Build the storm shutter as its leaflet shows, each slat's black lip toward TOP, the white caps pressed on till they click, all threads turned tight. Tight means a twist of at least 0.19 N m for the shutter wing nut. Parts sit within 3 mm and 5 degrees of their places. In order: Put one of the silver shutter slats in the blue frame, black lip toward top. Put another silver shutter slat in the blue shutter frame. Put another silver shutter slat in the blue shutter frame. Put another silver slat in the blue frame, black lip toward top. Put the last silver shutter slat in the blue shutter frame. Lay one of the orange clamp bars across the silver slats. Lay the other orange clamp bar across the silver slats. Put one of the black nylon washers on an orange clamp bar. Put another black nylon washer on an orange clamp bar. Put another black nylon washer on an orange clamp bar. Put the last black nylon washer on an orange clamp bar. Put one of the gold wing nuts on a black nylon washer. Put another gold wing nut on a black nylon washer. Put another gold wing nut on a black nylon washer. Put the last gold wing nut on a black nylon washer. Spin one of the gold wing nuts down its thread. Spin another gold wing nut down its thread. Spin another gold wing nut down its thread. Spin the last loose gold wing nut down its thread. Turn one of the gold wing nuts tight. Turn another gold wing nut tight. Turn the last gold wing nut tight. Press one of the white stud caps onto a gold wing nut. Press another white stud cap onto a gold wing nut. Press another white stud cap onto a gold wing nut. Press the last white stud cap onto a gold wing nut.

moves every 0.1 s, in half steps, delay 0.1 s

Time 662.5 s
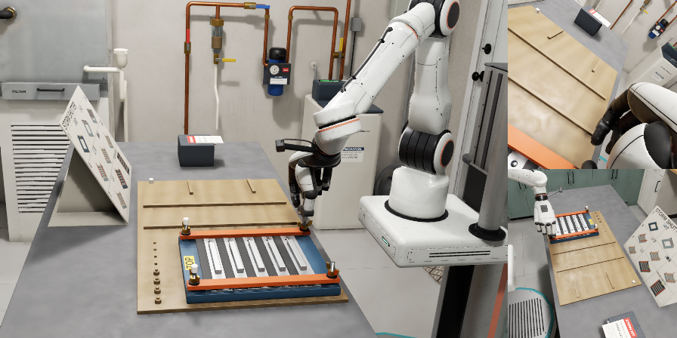C520 R533642572500600500482500598012t524543654i525590657m509562605r486557593l470555585e607525605

R420506570r500500501
R420506570
R417506571
R417506571
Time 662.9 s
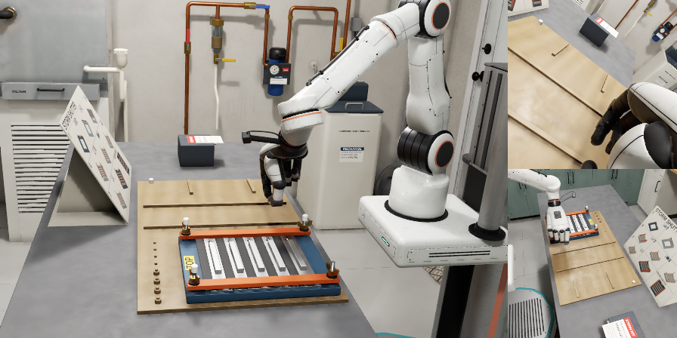C520 R517643585501600499482501598012t524543654i525590657m509562605r486557594l470556585e603526606

R418506569
R420506570
R420506570
R420506570
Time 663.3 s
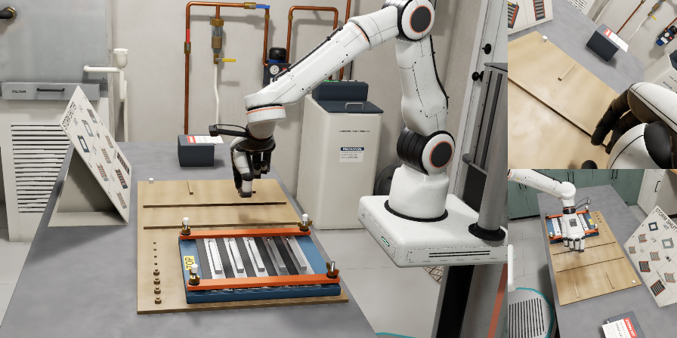C520 R498645601502600499482501598012t524543654i525590657m509562605r486557594l470556585e593529606

R418506569
R418506569
R420506570
R420506570
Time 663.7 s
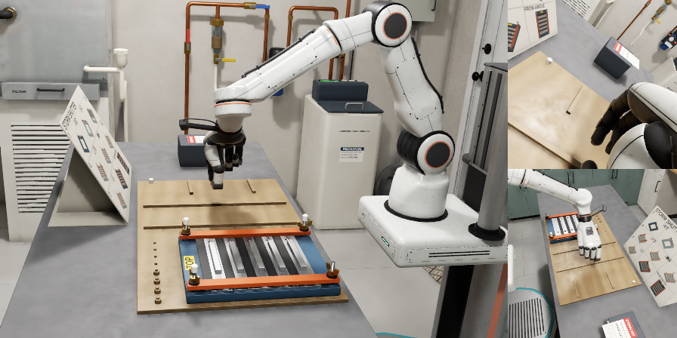C520 R478647618501600499482501598012t524543654i525590657m509562605r486557594l470556585e579535609

R418506569
R418506567
R418504569
R418504567
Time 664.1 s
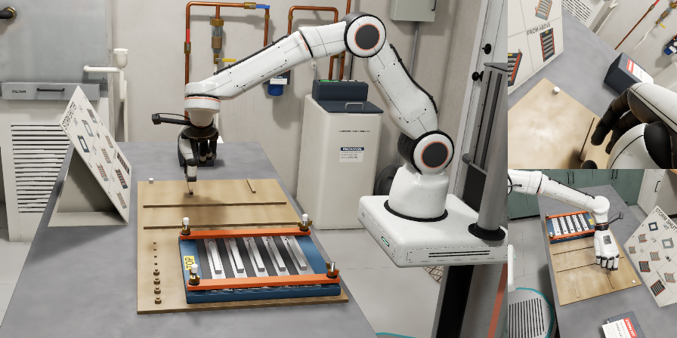C520 R461648632502600499482501598012t524543654i525590657m509562605r486557594l470556585e569541612

R418506567
R418508569
R427510561
R441512548
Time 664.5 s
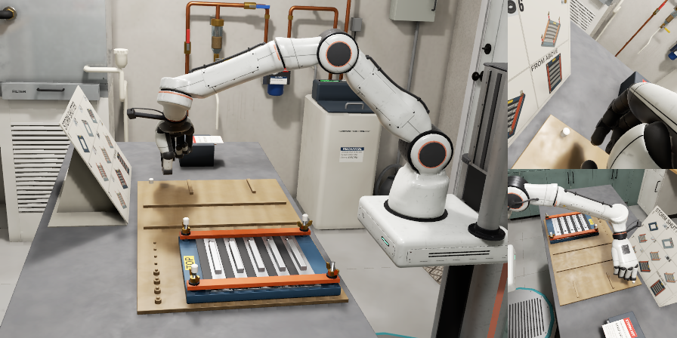C520 R442651648502600499482501598012t524543654i525590657m509562605r486557594l470556585e552556618

R462514529
R482512514
hold
R500500500
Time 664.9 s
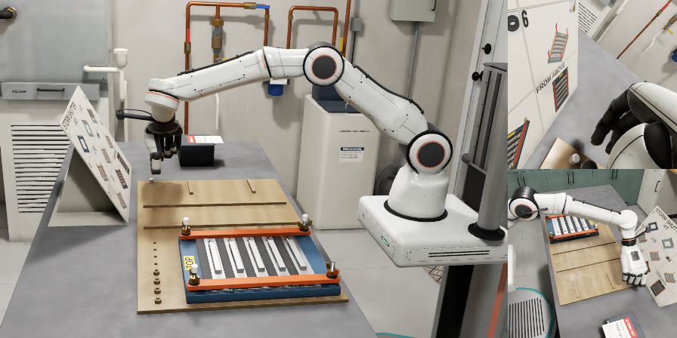C520 R436653653501600500482501598012t524543654i525590657m509562605r486557594l470556585e548561620

hold
hold
R500498498500502500500
hold
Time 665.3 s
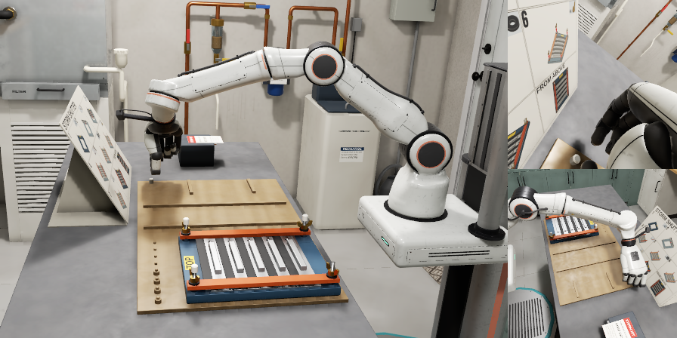C520 R436653653500600500482500598012t524543654i525590657m509562605r486557594l470556585e548561620

R500502500
R500506500
R498514500
R496522497
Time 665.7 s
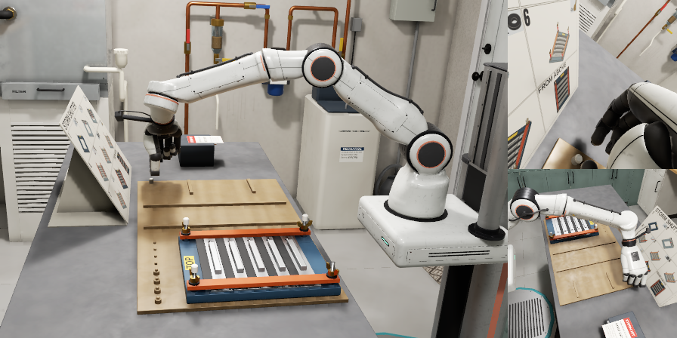C520 R436655652500600500483500598012t524543654i525590657m509562605r486557594l470556585e547562620

R494526497
R496524499
R500520500
R502518500
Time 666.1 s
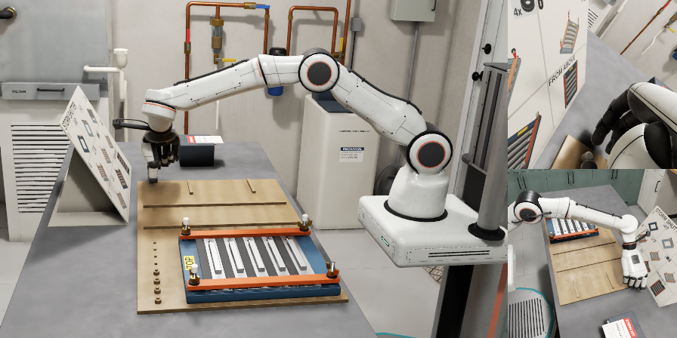C520 R435660652501600500482500598012t524543654i525590657m509562605r486557594l470556585e546565620

R502512500
R502508500
hold
hold
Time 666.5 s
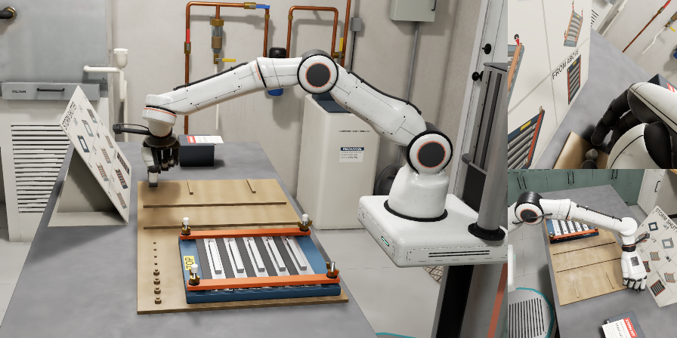C520 R435663652500600500482500598012t524543654i525591657m509562605r486557594l470556585e545566620

Rt500502500
Rt500505500
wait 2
Rt500502500
hold
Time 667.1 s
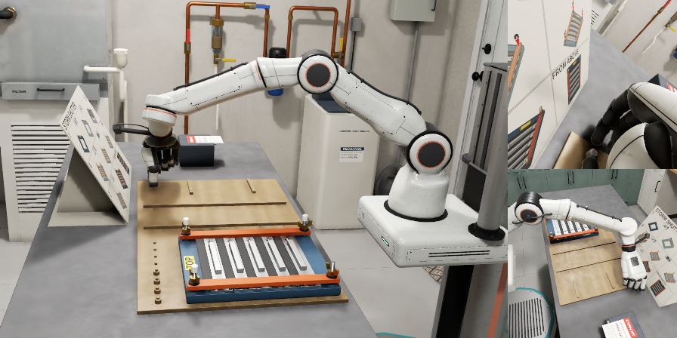C520 R435663652500600500482500598007t524548654i525591656m509562605r486557594l470556585e545566620

hold
Rt500502500
hold
Rt500502500
Rt500502500
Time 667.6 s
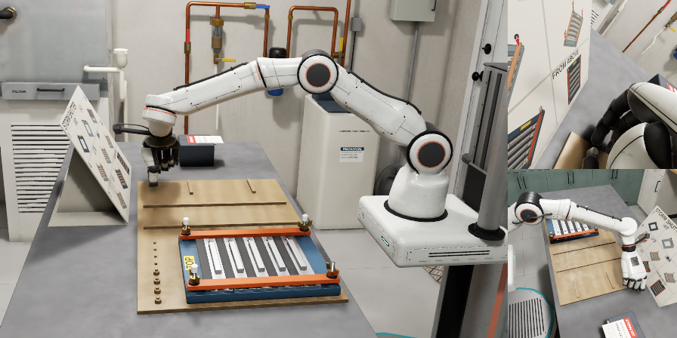C520 R435663652500600500482500598005t524550654i525591656m509562605r486557594l470556585e545566620

hold
Rt500502500
hold
Rt500502500
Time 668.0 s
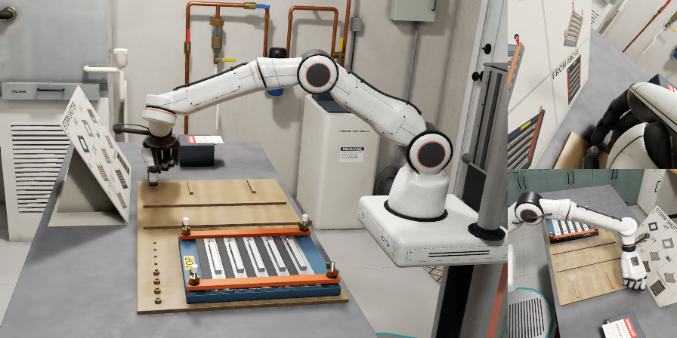C520 R435663652500600500482500598003t524552654i525591656m509562605r486557594l470556585e545566620

hold
hold
Rt500502500
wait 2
Rt500502500
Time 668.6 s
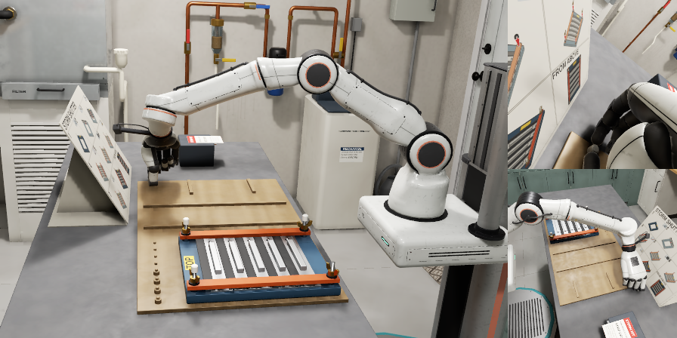C520 R435663652500600500482500598000t524555654i525591657m509562605r486557594l470556585e545566620

hold
hold
Rt500502500
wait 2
Rt500502500
hold
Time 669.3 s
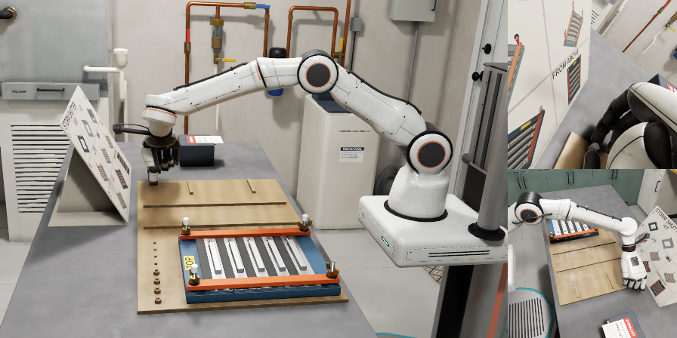C520 R435663652500600500482500598000t525558654i525591657m509562605r486557594l470556585e545566620

Rt500499499i500498499r500500499
Rt500500499i500496499m500500498r500500497l500500498
Rm500500496r500500496l500500497
R502500498m500500496r500500496l501500496
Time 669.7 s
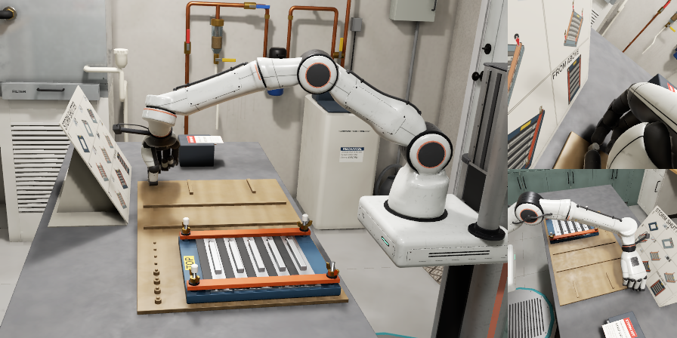C520 R435663652500600500482500598000t524558654i525590656m509562604r486557592l470556583e545566620

Rm500500497r500501497l501501497
Rm500500498r500501498
Rm500500498
hold
R503492496
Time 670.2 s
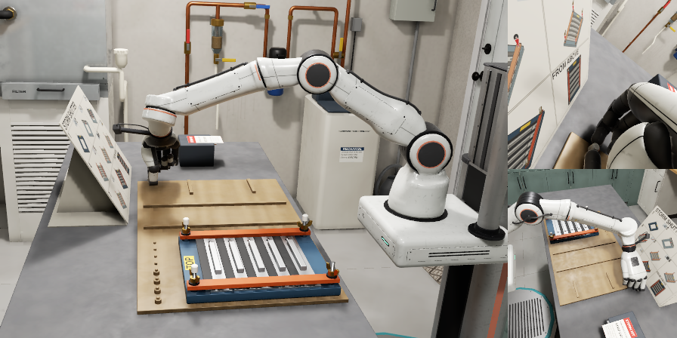C520 R435663652500600500482500598000t524558654i525590656m509562599r486558588l470557580e545566620

R507482495
R517470482t500502499r500501499l500500499
R529466468500502500500i501497499m500500499r500501498
R548472446500504500500t501503498i501496498m500500498l500500498
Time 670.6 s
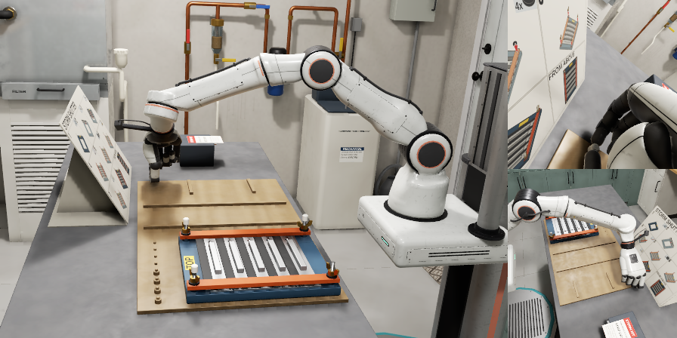C520 R438658648500600500483500599000t524558654i525589656m509562598r486558587l470557579e548561618

R562482430500506500500t501504498m500500498r500501498
R570486419500506500500i501495498m500500498r500501498l500501498
R570490419500506498500t501505498m500501498r499501498
R572490417500506498500m500501497r499501498l501501498
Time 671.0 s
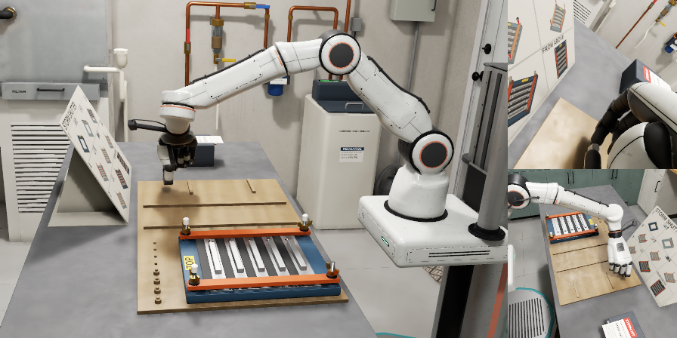C520 R450655634499600500486500599000t525558653i525588656m509562596r486559585l469557577e556552613

R572490415498506498500t501506498i501494498r500500498
R572488419499506496500t501506497m500500498r500501498l501501498
R572488417499506496500t501507497i501493497m500500498r500501498
R570488417498508498500
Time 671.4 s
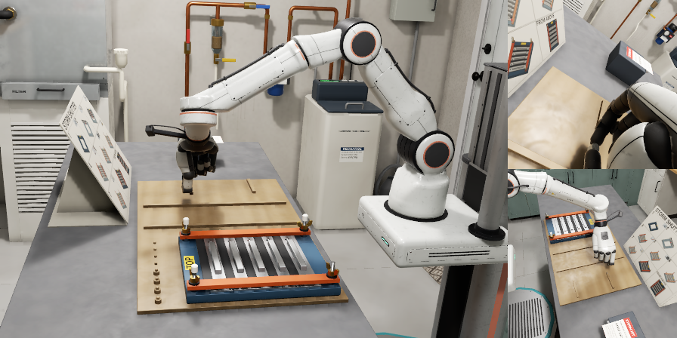C520 R465653616499600500491500600000t525559653i526588656m509563593r486560583l470559575e565544606

R570490419498508498500t501508496i501492496m500501498r500501498l500500498
R570490419498506498500
R572490417498506498500
R572490417499506496500m500500498r499500498
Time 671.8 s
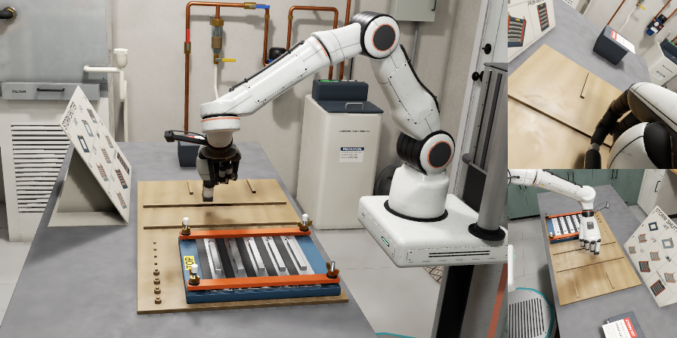C520 R481650597498600500496500600000t525559653i525588656m509564591r486561581l469559573e573539601

R570490417499506496500
R568488419498506498500
R572490419498506498500
R572490419498506498500
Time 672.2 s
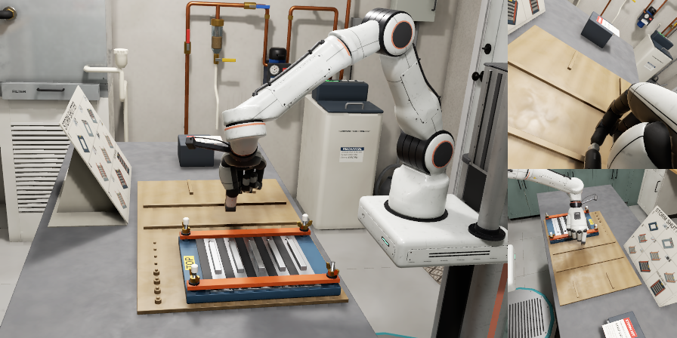C520 R498648577499600500501500600000t525559653i525588655m509564589r485561580l469559572e582536594

R570488419498506498500
R570488417498506498500
R570490417498506498500
R570490419498506498500
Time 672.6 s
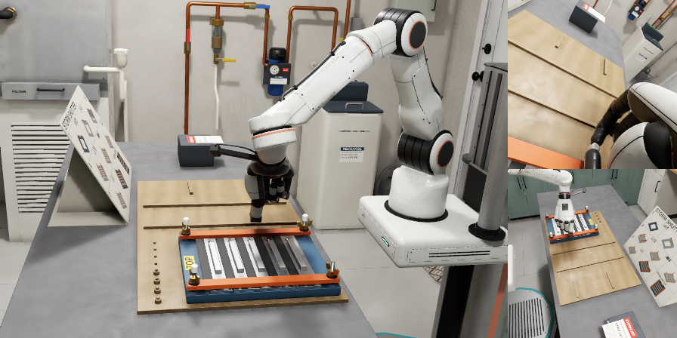C520 R513646558499600501506499600000t525559653i525588655m509564589r485561580l469559572e587536588

R568488419498506498500
R570488417498506498500
R570490417496506497500
R570490419496506497500
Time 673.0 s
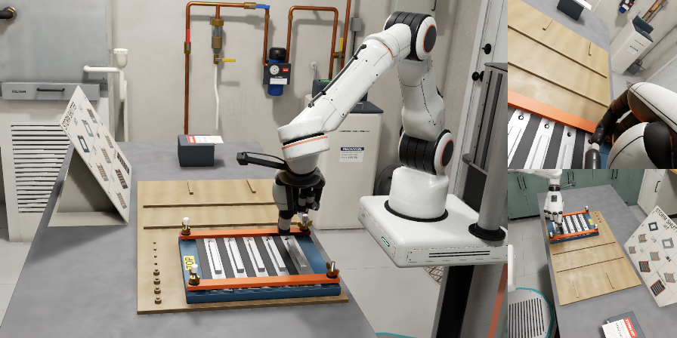C520 R529643540499600501510499599000t525559653i525588655m509564589r485561580l469559572e591538581

R568488419498506498500
R570488417498506498500
R570490419498506498500
R563494426496506497500
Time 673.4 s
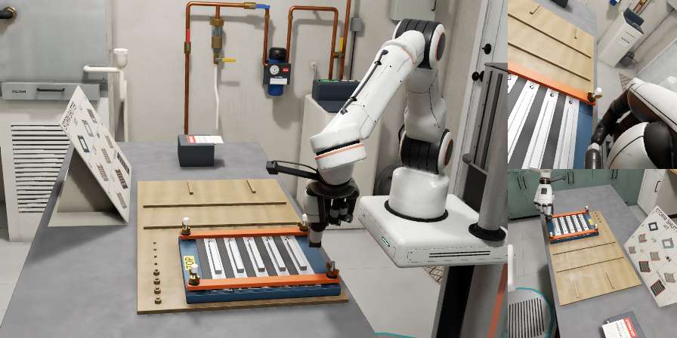C520 R542641524499600501514499599000t525559653i525588655m509564589r485561580l469559572e593540575

R551498438496504497500
R534502460
R517506480
R505504493
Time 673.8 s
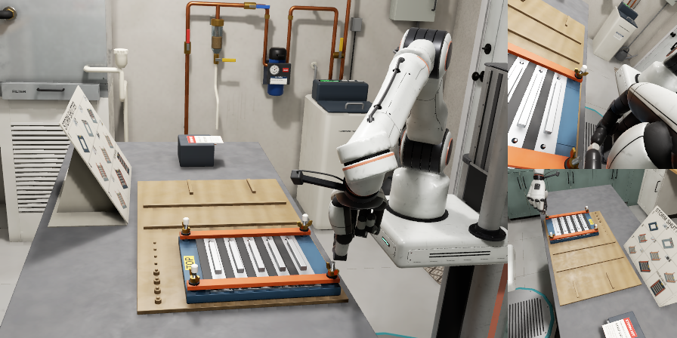C520 R552641513499600501516499599000t525559653i525588655m509564589r485561580l469559572e596544568

hold
hold
hold
R494502497
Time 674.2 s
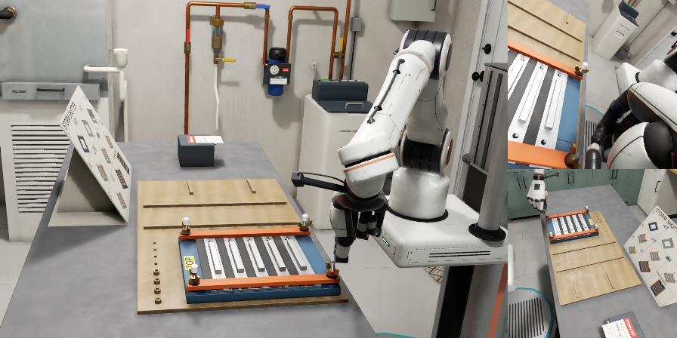C520 R552642512500600500516500599000t525559653i525588655m509564589r485561580l469559572e596544568

R489508494
R487510494500502500500
R488510496
R496508501
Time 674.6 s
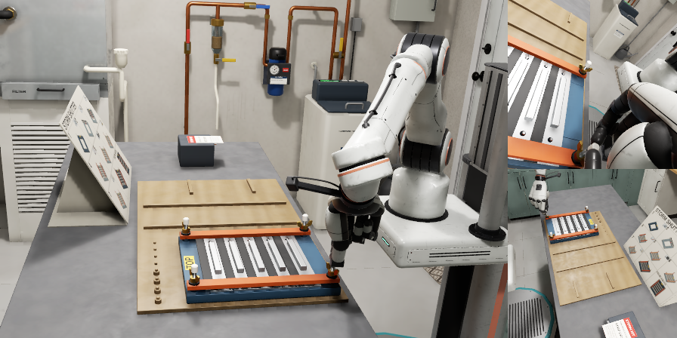C520 R550644510500600500517500599000t525559653i525588655m509564589r485561580l469559572e594547565

R501506504
R505506505
R505506505
R503504505
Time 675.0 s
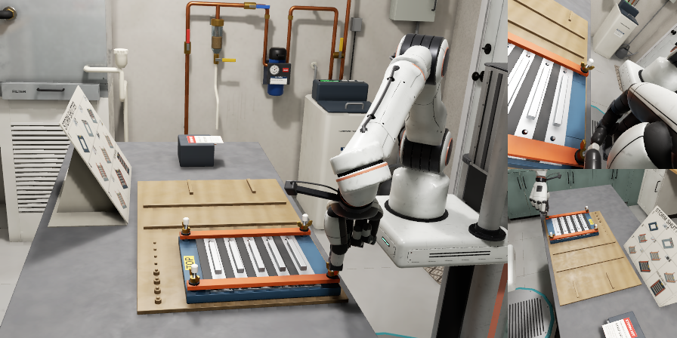C520 R550646511500600500517500599000t525559653i525588655m509564589r485561580l469559572e594547565

R502504502
hold
hold
hold
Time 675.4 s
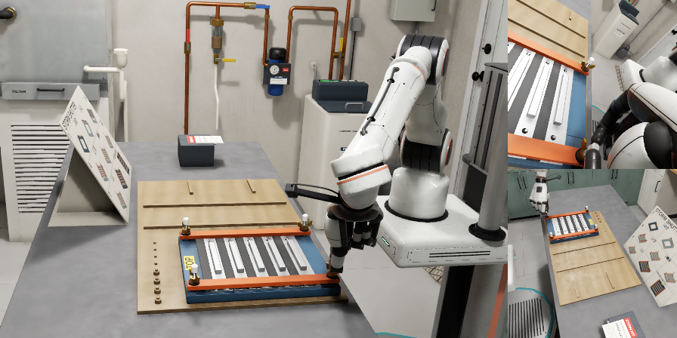C520 R550647511500600500517500599000t525559653i525588655m509564589r485561580l469559572e594547565

R500498502
R500500500
R500506500
R500510500
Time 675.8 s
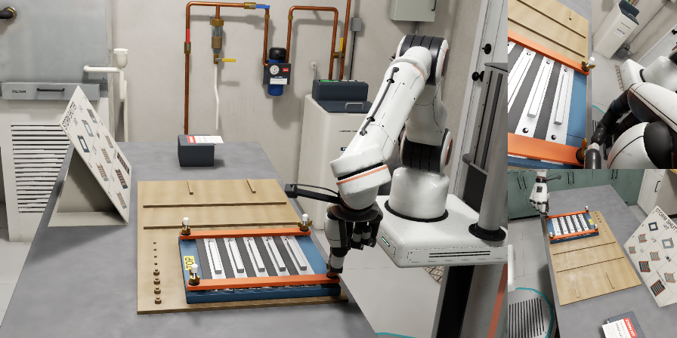C520 R550647511500600500517500599000t525559653i525588655m509564589r485561580l469559572e594547565

R500512500
R502514500t500507498l500501500
R502514502
hold
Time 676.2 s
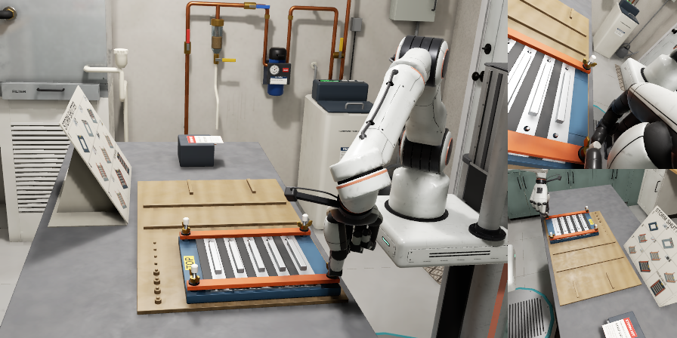C520 R550649510500600500517500598000t525560652i525588655m509564589r485561579l468560572e593548564

R500506502
R502500502
R502494502
R502490500
R500490500
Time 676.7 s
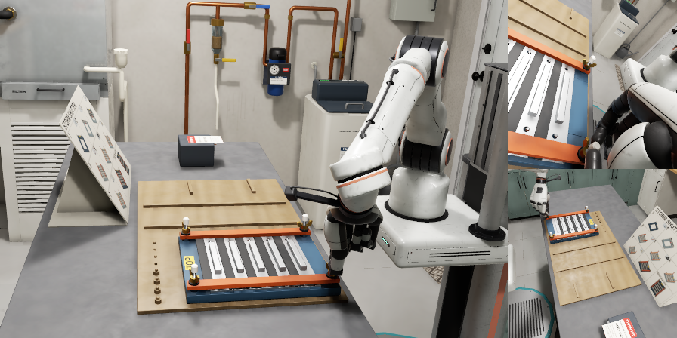C520 R550648511500600500517500599000t524559653i525588655m509564589r485561579l468560572e593547565

Rt501505497
Rt501506496i501490496
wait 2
Rt501503498i501495498
Rt500501500i500500499
Rt500499500i500501500
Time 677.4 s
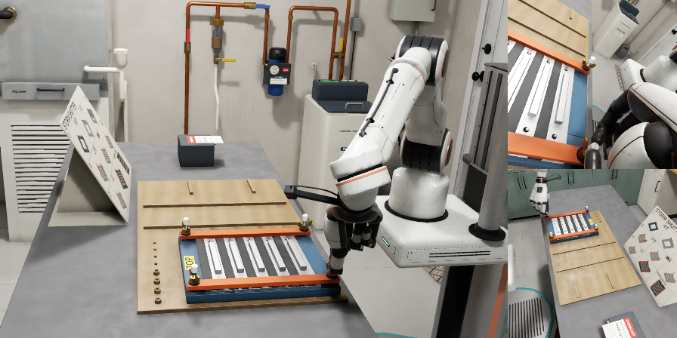C520 R550647511500600500517500598000t525559654i525589656m509564589r485561579l468560572e593547565

Rt500498500i500501500
R502496502t500497500i500501500
Rt500497500i500502499
Rt500487500i499508499m500499506r500498505l501497503
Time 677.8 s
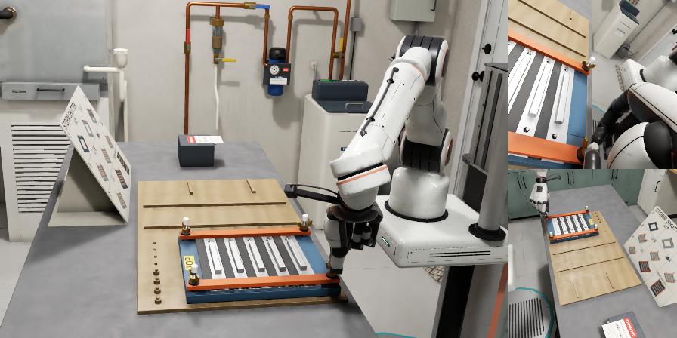C520 R550647510500600500517500599000t525557654i525591657m509564589r485561579l468560572e594547565

Rt499482502i498511500m500499508l501498504
Ri499506500m500499508r501496506l501498508
Rt500493500i500500501m499500508r500499508l501500505
Ri500497500m499499508r500499506l501500503
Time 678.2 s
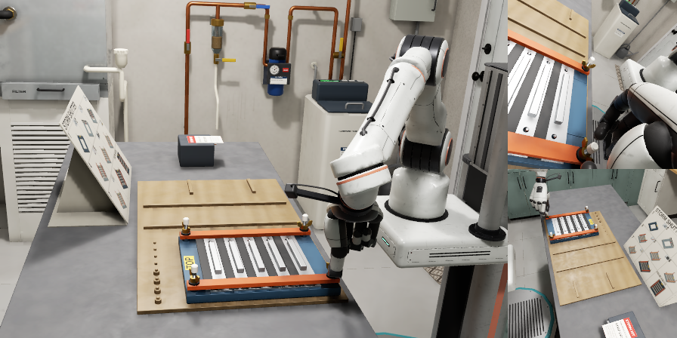C520 R550647510500600500517500599021t524539656i523601656m509562598r486557586l469557579e594547565

Ri500496500r500501505l501500502
R502494502t499494500i499503501m500500503r500500503l500500502
R501484504t499493502i499504502r500500503l500500502
R505464509l500500502
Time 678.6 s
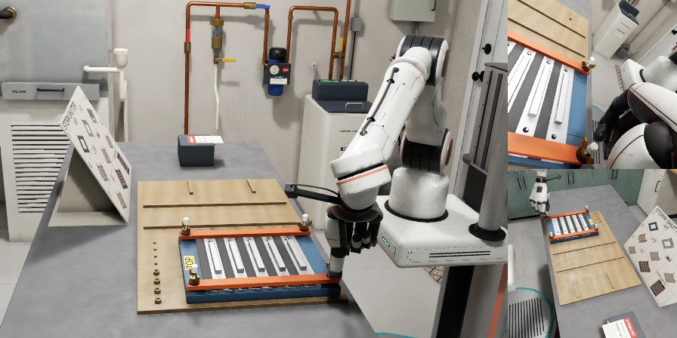C520 R550647510500600500517500599022t524537655i524598657m508562605r486557592l469557582e594547565

R510442516
R519426525l501499501
R526414534l501499501
R531410539
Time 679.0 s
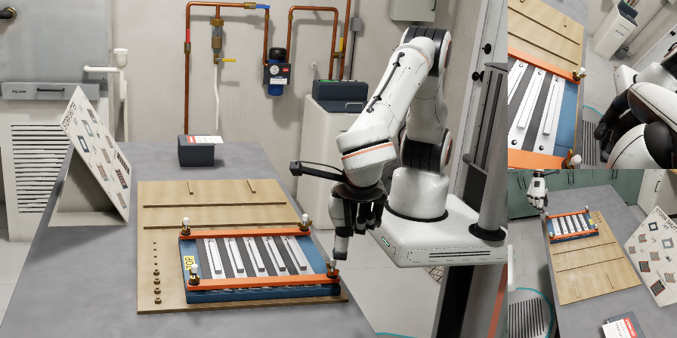C520 R552635513500600499517501599030t523531657i523602658m509562605r486557594l469556584e596542570

R533410539
R526428532
R517450523
R510474514
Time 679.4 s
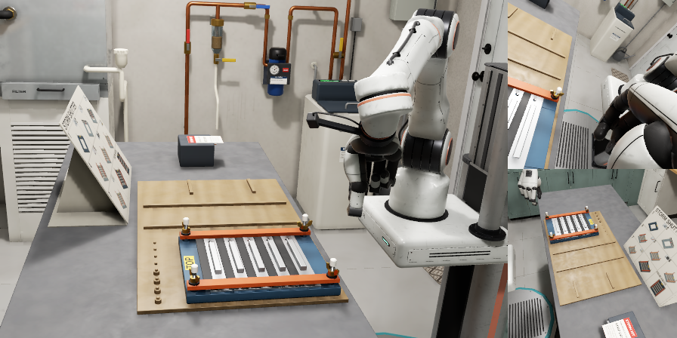C520 R558615521500600499517501599030t523531657i523602658m509562605r486557594l470556584e603533582

hold
hold
R502500502
hold
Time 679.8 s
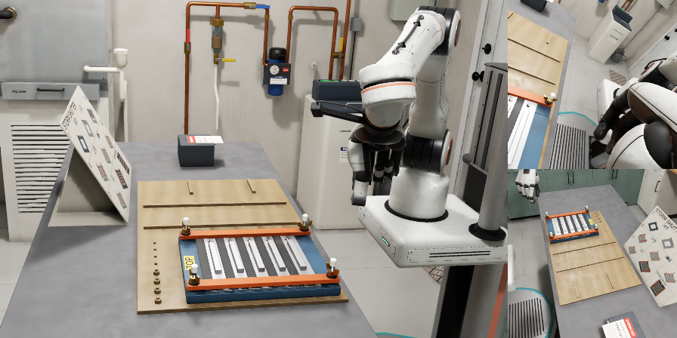C520 R559613522500600500517500599030t523531657i523602658m509562605r486557594l470556584e603533582

hold
hold
hold
hold
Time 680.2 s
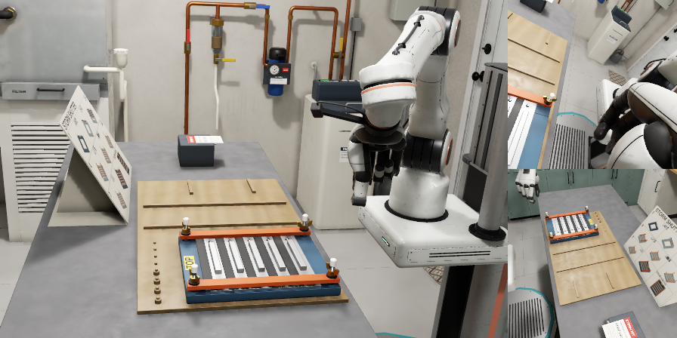C520 R559613522500600500517500599030t523531657i523602658m509562605r486557594l470556584e603533582

hold
hold
hold
hold
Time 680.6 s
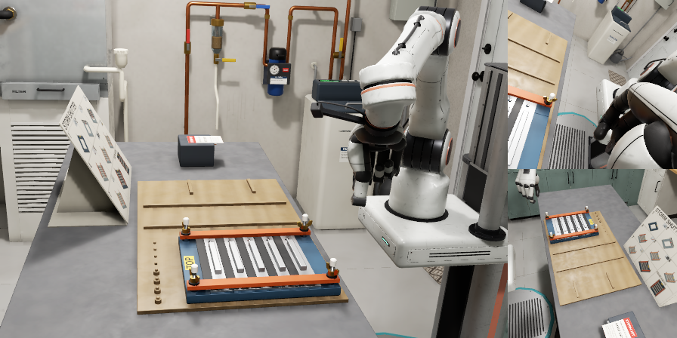C520 R559613522500600500517500599030t523531657i523602658m509562605r486557594l470556584e603533582

done
